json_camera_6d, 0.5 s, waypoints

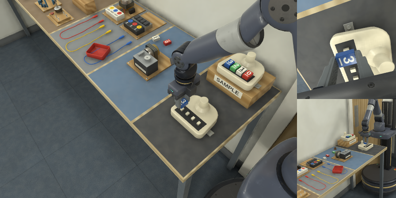R 128 9 877, 6 62 78, 78 -52 35, 35. Base. Camera 790, -6 -62 -78
{"arm": {"position": [0.128, 0.009, 0.877], "rotation": [-0.625, -0.585, 0.517, 0.778, -0.521, 0.351], "gripper": 0.035}, "base": [0.000, 0.000, 0.000]}

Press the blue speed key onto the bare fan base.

{"arm": {"position": [0.130, 0.026, 0.899], "rotation": [-0.626, -0.586, 0.515, 0.778, -0.522, 0.351], "gripper": 0.001}, "base": [0.000, 0.000, 0.000]}
